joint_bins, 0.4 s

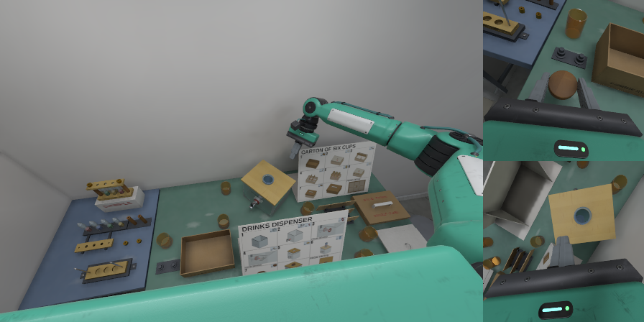R joints 72 48 -83 80 102 -86 79, 607 -293 333, -27 30 -92, 75 66 -1, 0. L joints 13 50 -112 109 -51 -90 -49, 212 283 71, 80 15 -57, 19 -98 1, 50. Torso joints 911. Base. Camera 131 -10 898, 64 -8 -76, -13 -99 0

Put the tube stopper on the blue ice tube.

128 128 128 128 128 128 128 0 145 129 139 160 146 118 92 92 128 128 128 128
